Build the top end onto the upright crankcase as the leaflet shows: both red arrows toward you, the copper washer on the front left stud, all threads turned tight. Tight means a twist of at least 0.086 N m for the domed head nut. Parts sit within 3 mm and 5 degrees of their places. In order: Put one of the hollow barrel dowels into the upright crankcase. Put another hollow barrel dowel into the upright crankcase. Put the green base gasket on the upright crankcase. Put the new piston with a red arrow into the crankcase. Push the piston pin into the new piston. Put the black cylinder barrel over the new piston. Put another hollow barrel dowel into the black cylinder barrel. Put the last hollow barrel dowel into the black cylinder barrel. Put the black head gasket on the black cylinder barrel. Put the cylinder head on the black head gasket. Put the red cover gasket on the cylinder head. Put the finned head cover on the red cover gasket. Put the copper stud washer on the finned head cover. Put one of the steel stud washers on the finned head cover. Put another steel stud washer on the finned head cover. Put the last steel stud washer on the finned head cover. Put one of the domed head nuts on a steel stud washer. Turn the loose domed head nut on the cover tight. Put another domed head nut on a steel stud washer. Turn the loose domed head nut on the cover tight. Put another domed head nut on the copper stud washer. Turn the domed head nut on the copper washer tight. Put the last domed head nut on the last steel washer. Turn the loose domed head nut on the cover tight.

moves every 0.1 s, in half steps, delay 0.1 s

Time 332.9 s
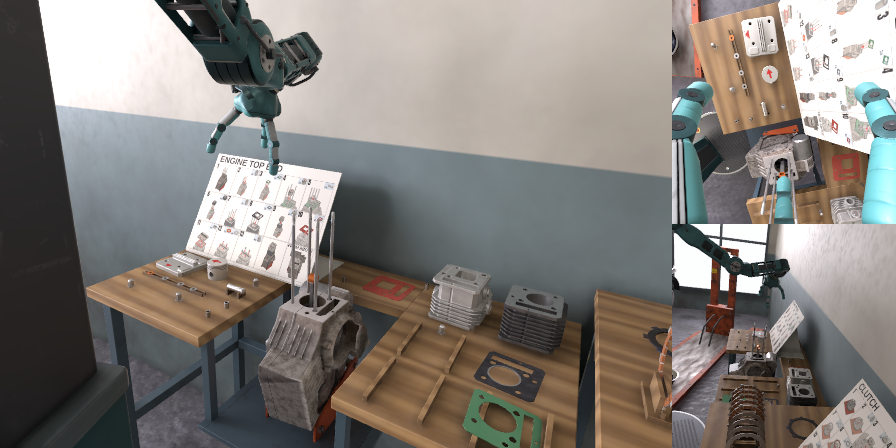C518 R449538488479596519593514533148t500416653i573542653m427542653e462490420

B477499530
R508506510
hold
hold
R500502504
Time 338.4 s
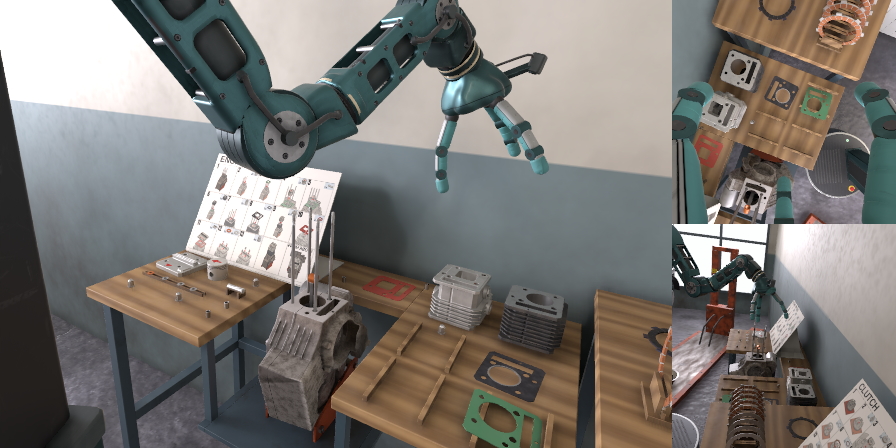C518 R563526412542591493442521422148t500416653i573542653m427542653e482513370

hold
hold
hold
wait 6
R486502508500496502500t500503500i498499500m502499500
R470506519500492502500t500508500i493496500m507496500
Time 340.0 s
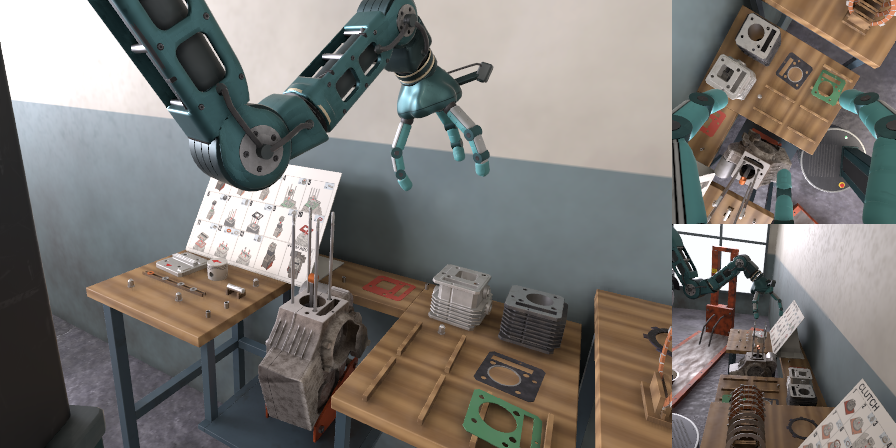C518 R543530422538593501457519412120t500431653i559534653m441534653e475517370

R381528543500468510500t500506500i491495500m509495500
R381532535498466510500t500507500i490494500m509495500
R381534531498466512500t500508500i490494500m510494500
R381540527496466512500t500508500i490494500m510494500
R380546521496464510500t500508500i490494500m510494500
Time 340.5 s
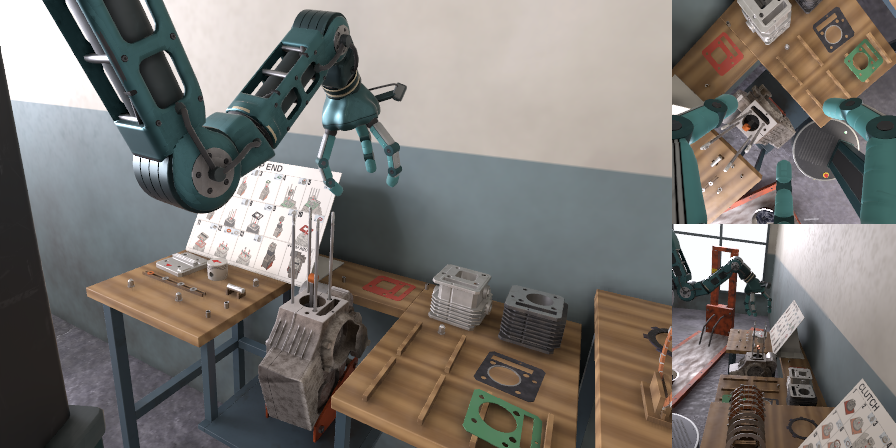C518 R512538432528596510483515403091t500441653i544526653m455526653e461523367

R382552517496464510500t500508500i490494500m510494500
R386554513496464510500t500508500i489494500m511494500
R388562509494464510500t500511500i489494500m511494500
R390568505494464510500t500512500i489493500m511494500
R394572502492464510500t500512500i489493500m511493500
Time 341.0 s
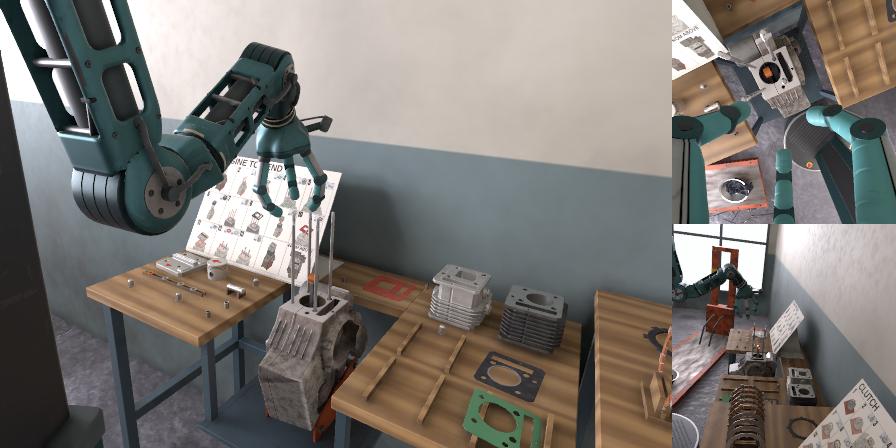C518 R481553436517598512514510402058t500456653i529517653m471517653e450527359

R396578500492464508500t500513499i493496499m510494499
R400582498494464508500t500513499i494497499m506497499
R402586494494464508500t500513500m503498500
R406590492492466508500t500502499i496498498m504498498
R410592490492466506500t500511495i482490491m518490491
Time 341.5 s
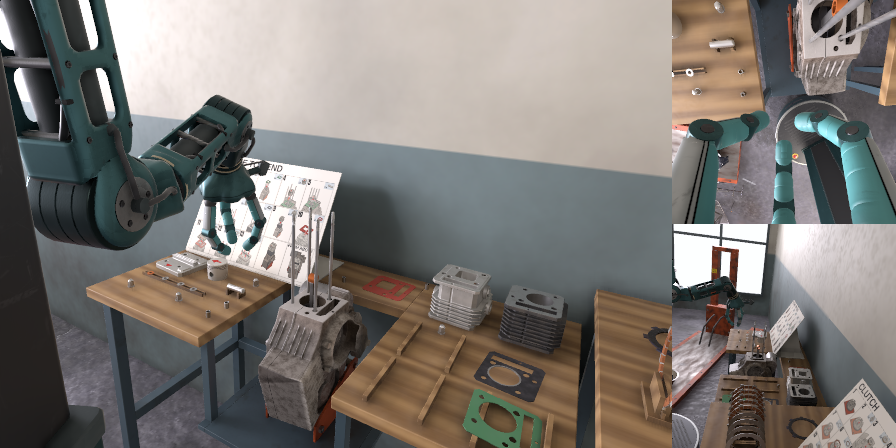C518 R454574435507599509545505411028t500476652i519511652m482511653e444529351

R414594488492466506500t500504500i500500501m501500500
R414594486492466506500t500509497i493496496m508495496
R422588484492470504500t500495502i508505504m491505504
R432578484494474504500t500498501i503502502m496502502
R452556485496480504500t500498503i507504504m493504504
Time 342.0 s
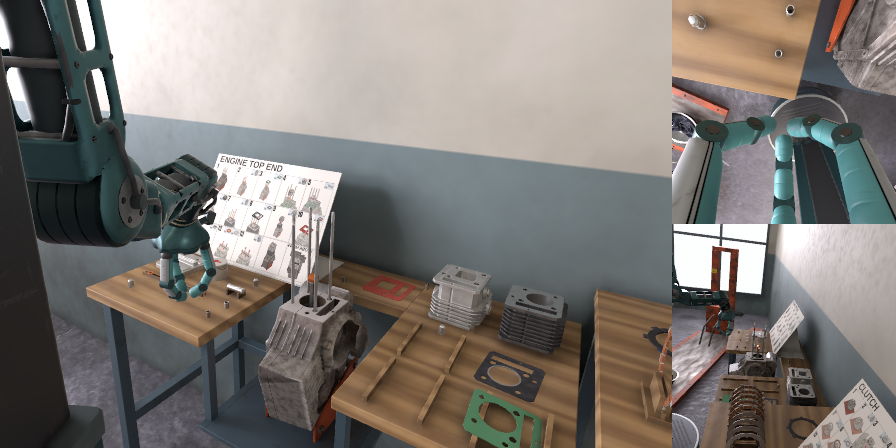C518 R432598431501600502568500427016t500480650i513507650m488507650e441528352

R470536489496486502500m496502502
R486516494
hold
hold
hold
B501500499
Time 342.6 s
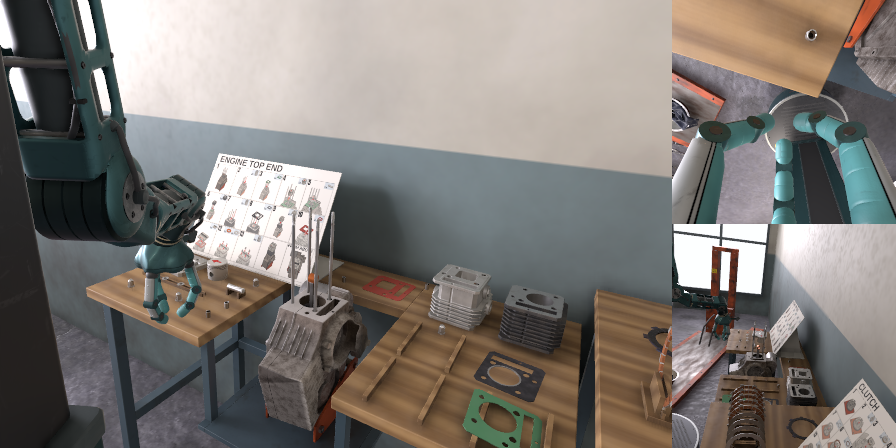C518 R426605429500600500574500433024t500480653i518510653m483510653e441528354

B509500494
B524500484
B540499477
B550499475
R504506512 B553500473
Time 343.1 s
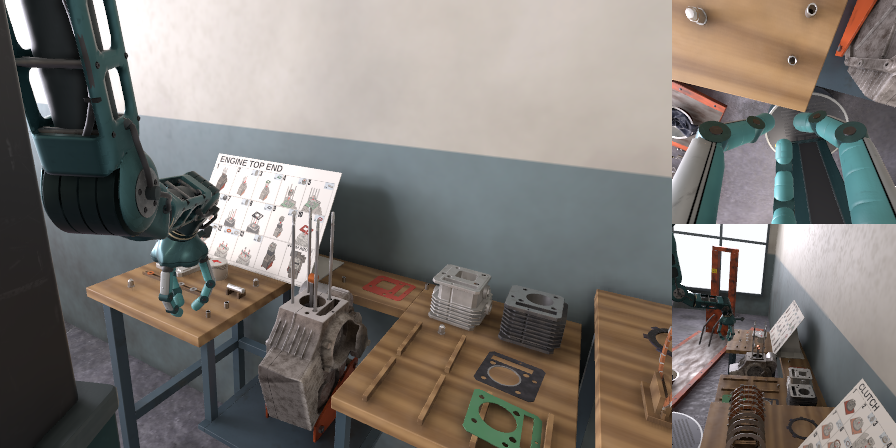C518 R433604437500600501570500429024t500480653i518510653m483510653e443528362

B548500475
B537500480
R498496490 B520501489
hold
hold
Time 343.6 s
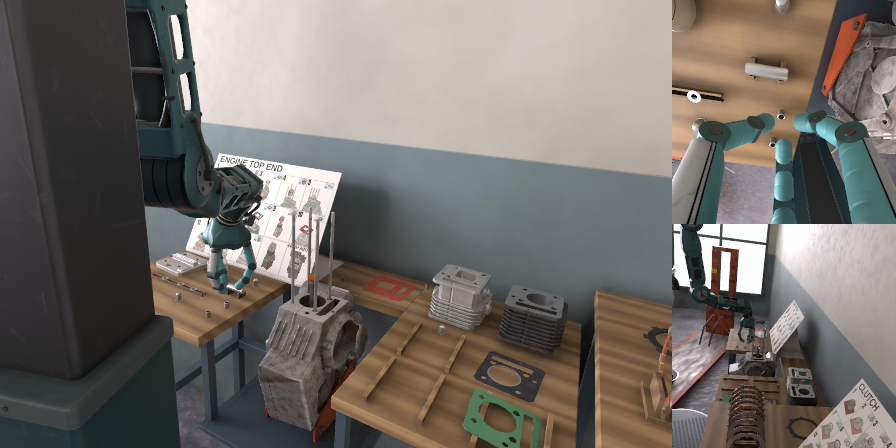C518 R447605461500600499564499423024t500480653i518510653m483510653e449528384

hold
hold
hold
hold
hold
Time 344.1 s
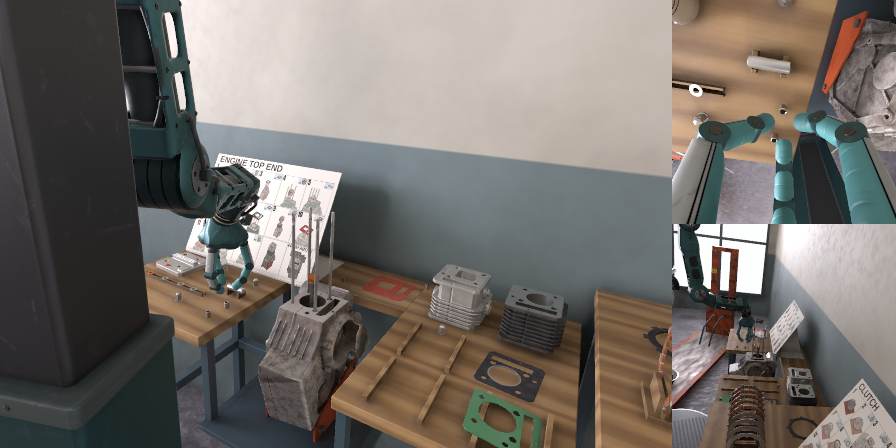C518 R446605459500600500564500423024t500480653i518510653m483510653e449528383

hold
R498498498
hold
B500500500
hold
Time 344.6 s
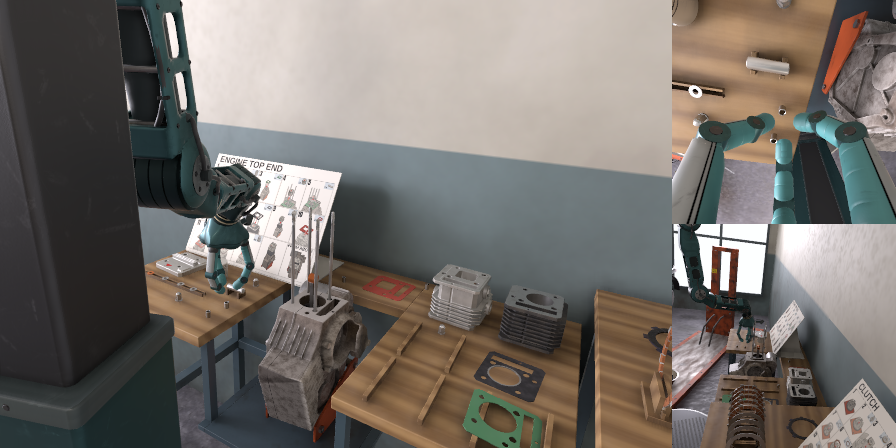C518 R446605459500600500564500423024t500480653i518510653m483510653e449528383

hold
R498500500
R496500500
hold
hold
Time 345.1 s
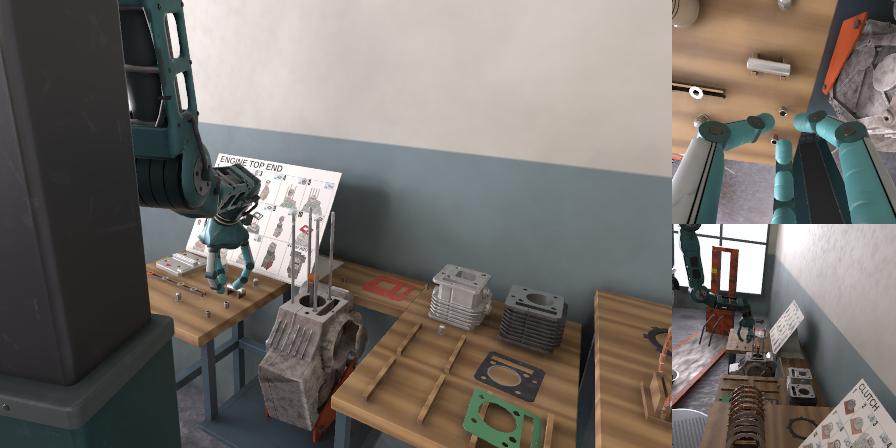C518 R446605460500600500564500423024t500480653i518510653m483510653e449528383

hold
R500508500
R500518500
R500530500
R500538500
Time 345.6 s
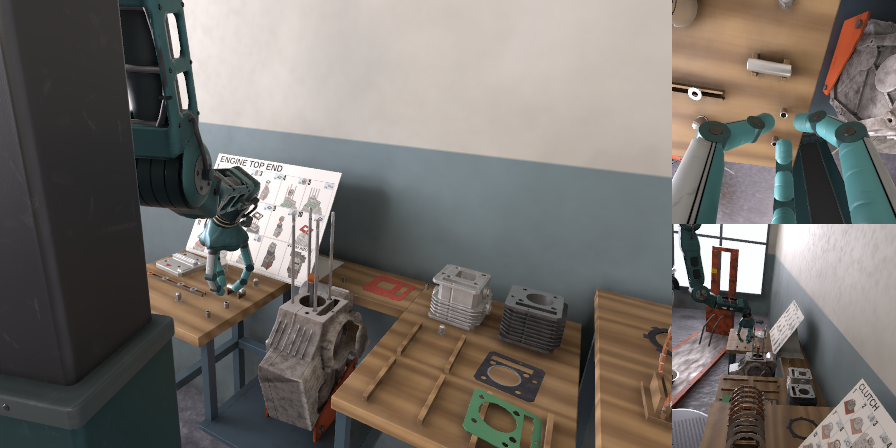C518 R445606460500600500564500423024t500480653i518510653m483510653e449528384

R500536500502498500500
R500530502
R502522500500500500500
R502514500
R500506500
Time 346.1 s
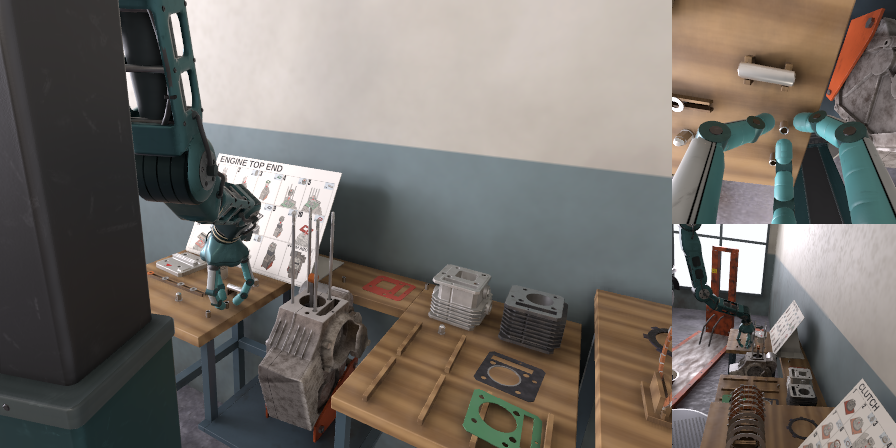C518 R446615460500600500564500424024t500480653i518510653m483510653e450527388

hold
hold
Rt500506500i495497500m505497500
hold
Rt500506500i495497500m505497500
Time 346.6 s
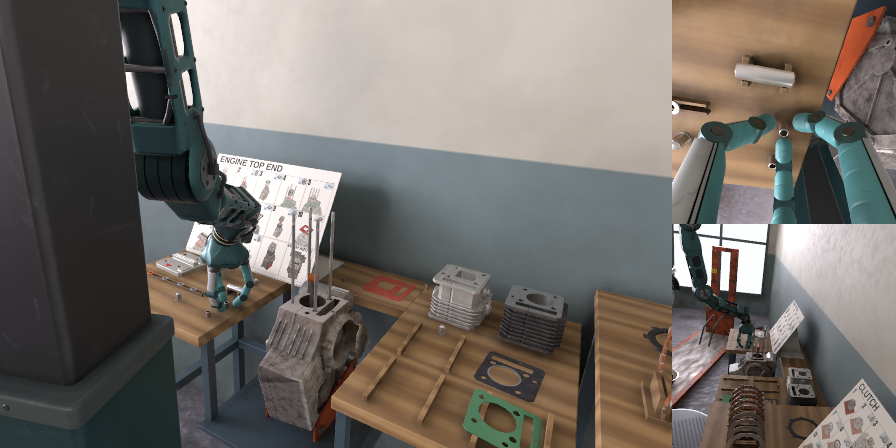C518 R446616460500600500564500423019t500483653i516509653m484509653e450527388

Rt500506500i495497500m505497500
Rt500505500i495497500m505497500
Rt500506500i495497500m505497500
Rt500502498i497498498m503498498
Rt500505497i493496496m507496496
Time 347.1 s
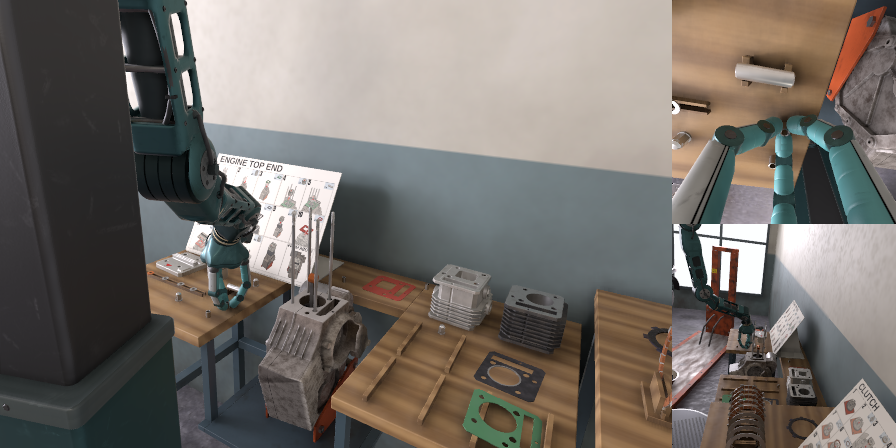C518 R446615460500600500564500423007t500490654i511506654m489506654e450527388

Rt500507496i490494494m510494494
Ri491495495m509495495
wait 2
R500498500
R500496500
R500488500
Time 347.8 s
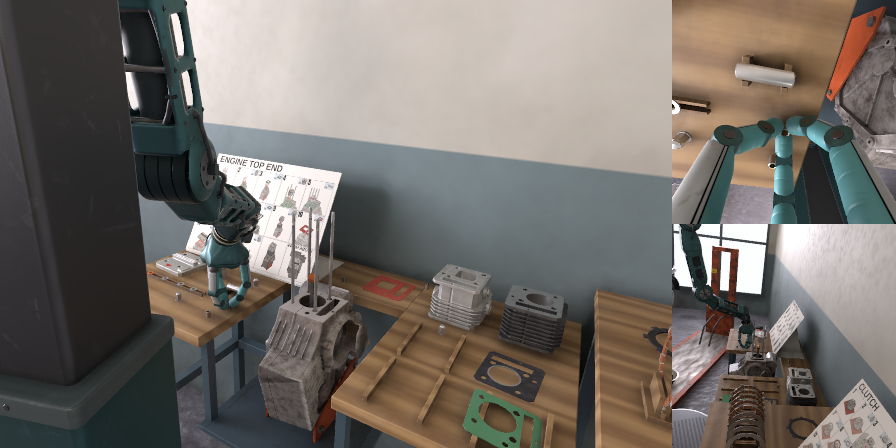C518 R446615460500600500564500423005t500490653i510506653m490506653e450527388

R500478500
R500468500
R500460500
R500460500
R500468500
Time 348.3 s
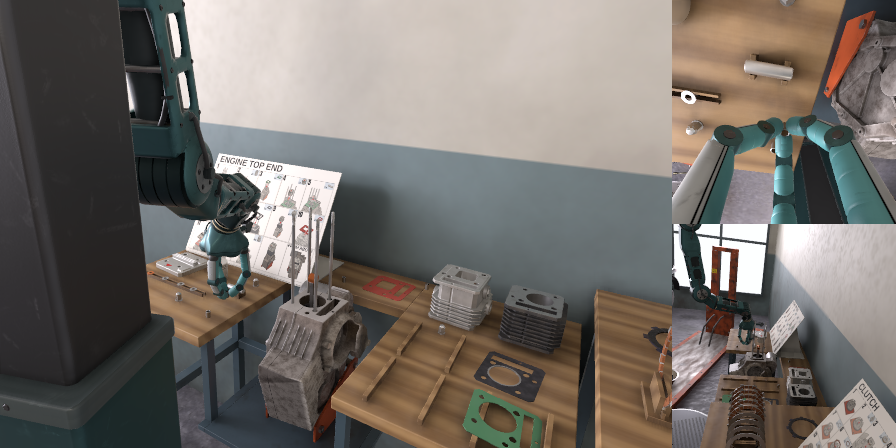C518 R446608460500600500564500423005t500490653i510506653m490506653e449528385

R500480498
hold
hold
hold
R504492496500502500500
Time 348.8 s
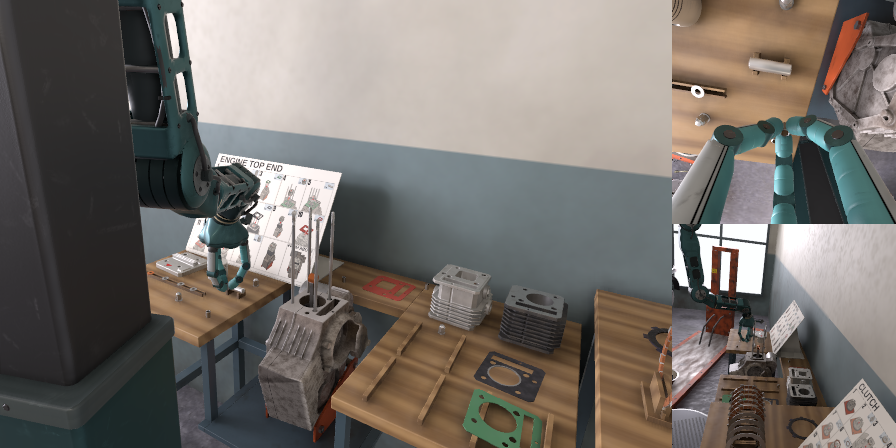C518 R446604460500600500564500423005t500490653i510506653m490506653e449528383

R510480488500504500500
R517462474500508500500
R525444461500514500500
R537426455500522500500
R547412453500528500500
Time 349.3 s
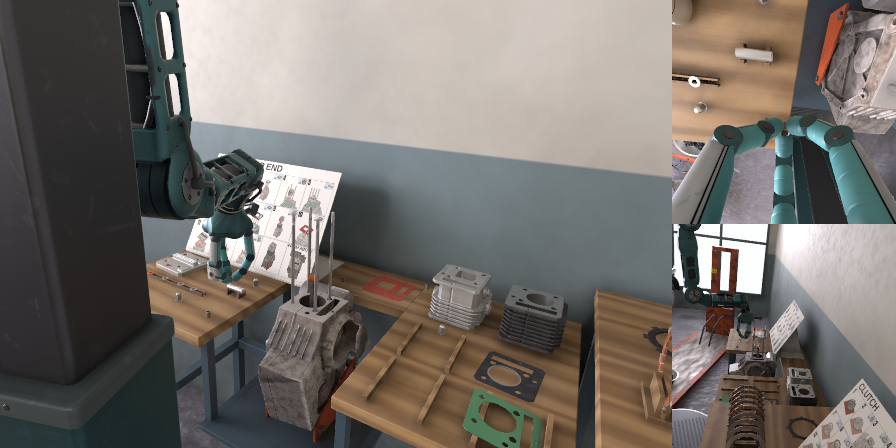C518 R450595454500600500558500419005t500490653i510506653m490506653e449529376

R557404459500536500500
R567402464498542498500
R575402472498548498500
R579404474498550500500
R581408476498552500500
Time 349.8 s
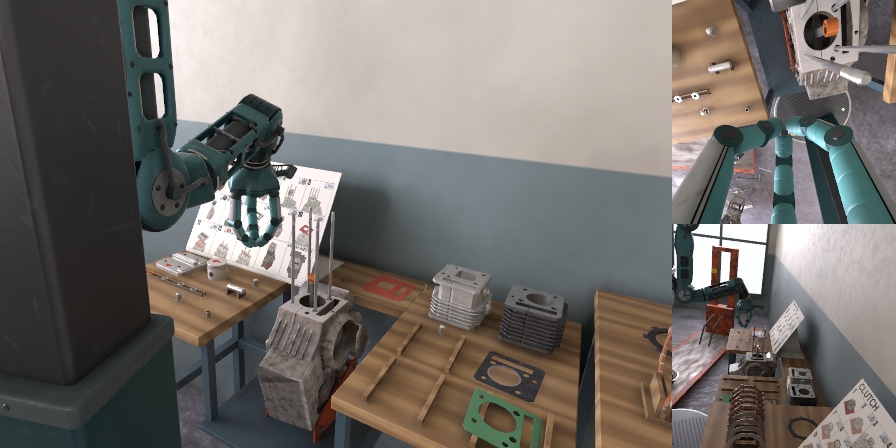C518 R466570444500600501526501403005t500490653i510506653m490506653e447529367

R583414476498552500500
R588432488498550498500
R588454502498546498500
R576482514498534500500
R560502517500524500500
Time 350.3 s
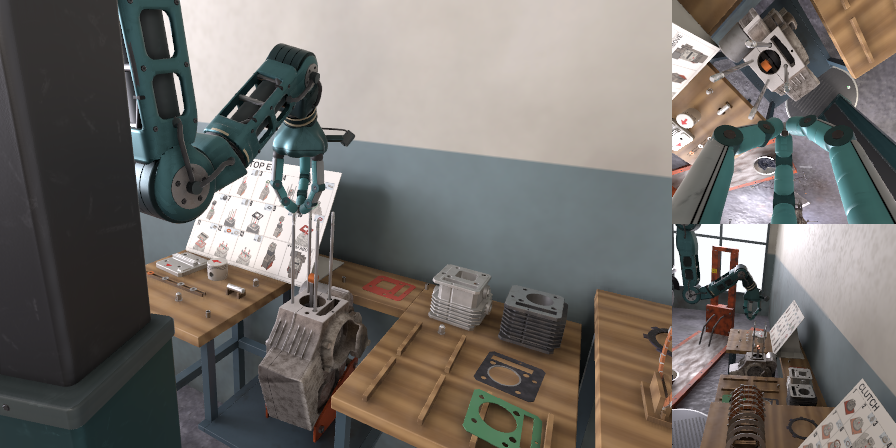C518 R488553441500600500482500402005t500490653i510506653m490506653e451529376

R536512513500514498500
R516512506
R504508502
R500502500
hold
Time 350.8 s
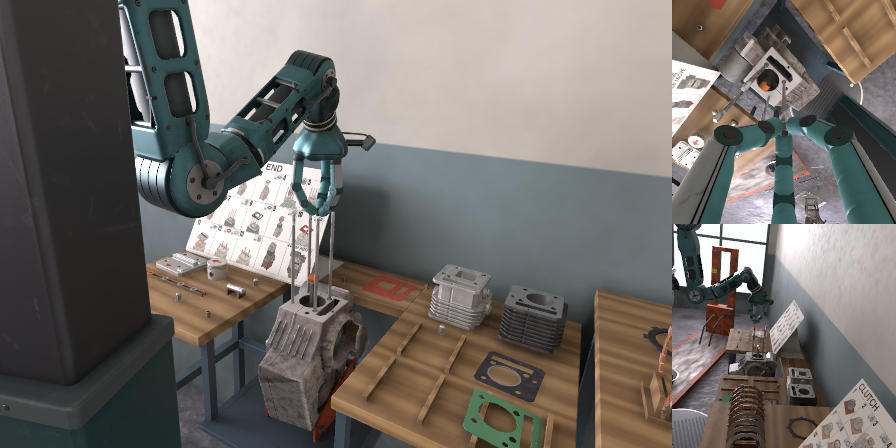C518 R495555443500600500474500403005t500490653i510506653m490506653e455528380

hold
R500504502
R500510502
R498516500
R498522498500500502500
